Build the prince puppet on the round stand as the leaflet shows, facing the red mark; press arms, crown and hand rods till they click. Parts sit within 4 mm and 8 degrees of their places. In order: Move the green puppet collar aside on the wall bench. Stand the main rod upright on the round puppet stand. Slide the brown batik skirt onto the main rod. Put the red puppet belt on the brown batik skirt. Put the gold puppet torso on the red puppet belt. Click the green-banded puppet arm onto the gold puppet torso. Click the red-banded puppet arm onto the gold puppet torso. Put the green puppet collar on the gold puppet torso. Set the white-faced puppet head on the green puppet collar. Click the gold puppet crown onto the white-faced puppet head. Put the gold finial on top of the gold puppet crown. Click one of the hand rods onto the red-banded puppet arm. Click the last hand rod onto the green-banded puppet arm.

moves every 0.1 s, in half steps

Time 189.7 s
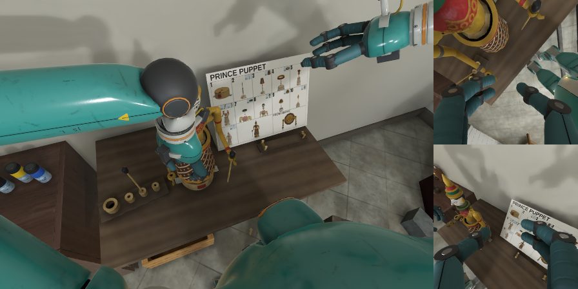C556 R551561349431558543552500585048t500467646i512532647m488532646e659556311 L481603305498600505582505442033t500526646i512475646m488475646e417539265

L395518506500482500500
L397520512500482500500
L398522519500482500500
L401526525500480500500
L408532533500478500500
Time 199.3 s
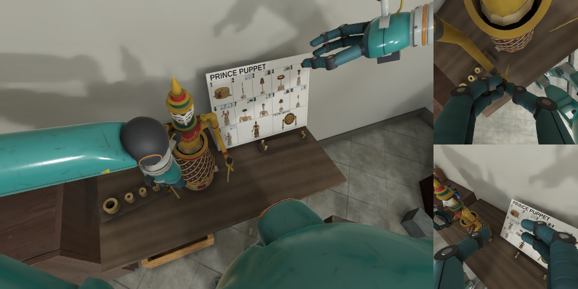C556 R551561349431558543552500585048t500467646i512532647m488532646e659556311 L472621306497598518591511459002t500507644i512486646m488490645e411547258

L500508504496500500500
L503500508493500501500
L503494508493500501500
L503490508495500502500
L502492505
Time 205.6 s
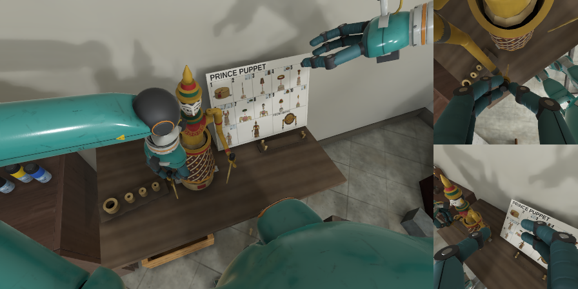C556 R551561349431558543552500585048t500467646i512532647m488532646e659556311 L473617310493600507590509458007t500513645i512488647m488488646e415545267

Lt500503500i500497500m500497500
Lt500504500i500496500m500495500
Lt500506500i500493500m500493500
Li500493500m500493500
Li500495500
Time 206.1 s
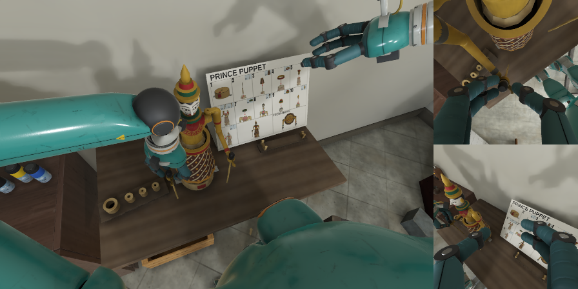C556 R551561349431558543552500585048t500467646i512532647m488532646e659556311 L473617310493600507591509459021t500519645i512481647m488481646e415545267

Li500499500m500499500
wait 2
L496500503t500495500i500505500m500504500
L492500503m500504500
Lt500495500i500505500m500504500
Lt500495500i500505500m500504500
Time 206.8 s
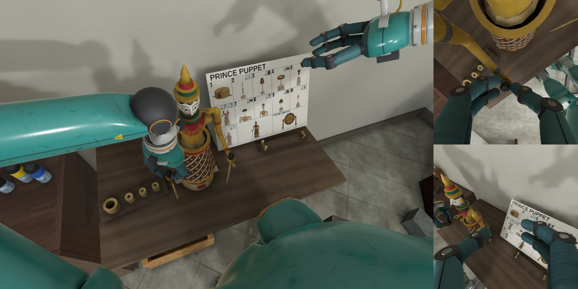C556 R551561349431558543552500585048t500467646i512532647m488532646e659556311 L472617310493600507591509458014t500515645i512485647m488484646e415545266

Lt500495500i500505500m500504500
Lt500495500i500505500m500504500
Lt500501500i500501500m500504500
Lt500498499i500502499m500501500
Lt500494497i500505498m500503499
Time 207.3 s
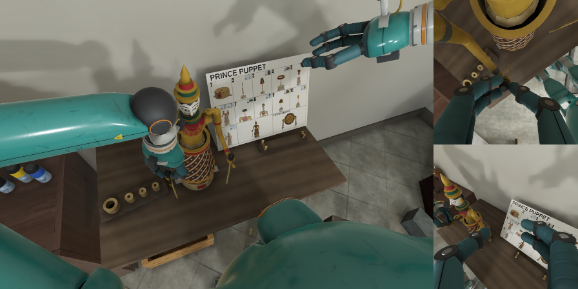C556 R551561349431558543552500585048t500467646i512532647m488532646e659556311 L472617310493600507591509459008t500513646i512488647m488487647e415545266

Lt500488495i500508497m500506497
Lt500485494i500510496m500509496
Lt500487494
Li500510496
Lt500489495i500511496
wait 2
Lt500491496i500508497m500506498
L503500499t500493497i500507497m500505498
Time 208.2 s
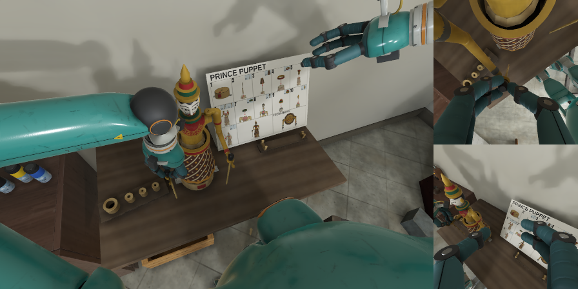C556 R551561349431558543552500585048t500467646i512532647m488532646e659556311 L472617310493600507591509459004t500510645i512489647m488488646e415545266

L504500497t500494498i500506498m500504499
L504500497t500495498i500505498
L504500497m500503499
L505500498t500495498i500504498
hold
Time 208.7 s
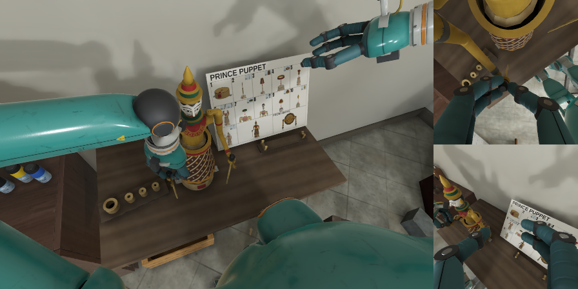C556 R551561349431558543552500585048t500467646i512532647m488532646e659556311 L474617309493600507591509459005t500511645i512489647m488488646e415545267

Lt500497499i500503499m500502499
Lt500499500i500501500m500501500
Lt500501500i500499500m500499500
Lt500502500i500498500m500498500
Lt500503500i500497500m500496500
Lt500505500i500496500m500495500
Lt500507500i500494500m500493500
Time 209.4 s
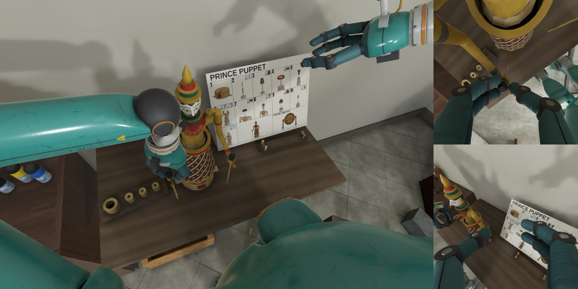C556 R551561349431558543552500585048t500467646i512532647m488532646e659556311 L474617310493600507591509459014t500515646i512485647m488483647e415545267

Li500494500m500494500
Li500497500m500498500
Lm500501500
hold
hold
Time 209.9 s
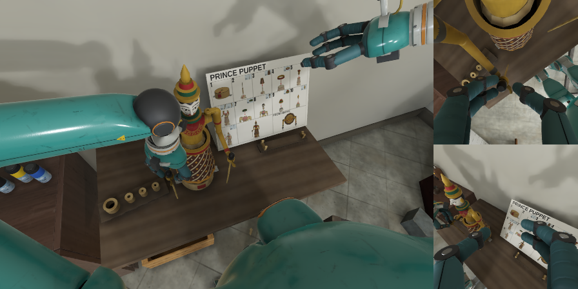C556 R551561349431558543552500585048t500467646i512532647m488532646e659556311 L474617310493600507591509459022t500519646i512481647m488481646e415545267

hold
L500480500
L499456497e501478485
L489436494504496500500e498468465
L473428491507492499500e487476443
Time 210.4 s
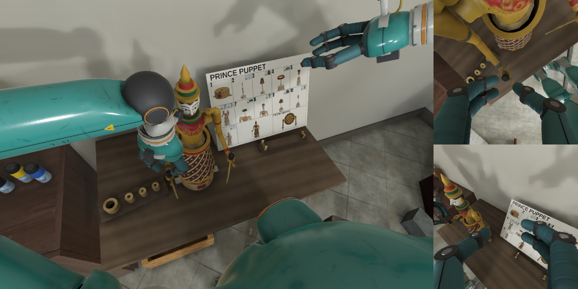C556 R551561349431558543552500585048t500467646i512532647m488532646e659556311 L472607309493599509591510460021t500520646i512481647m488481646e415541263

L446436483511488497500
L420450481515484497500
L405472487518480496500
L401492496521478495500
L402514503521480495500
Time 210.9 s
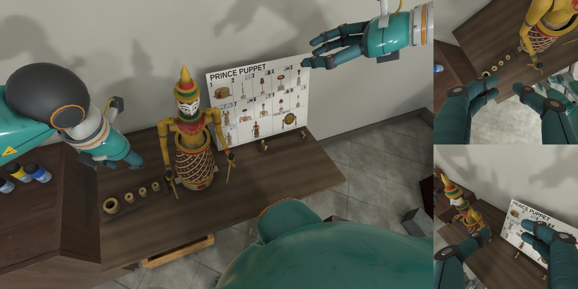C556 R551561349431558543552500585048t500467646i512532647m488532646e659556311 L449598306495597524597511478021t500520646i512481647m488481646e409544234

L405530509519480494500
L410542516518480496500
L413550520520480497500
L417556525520482497500
L423560527518482496500
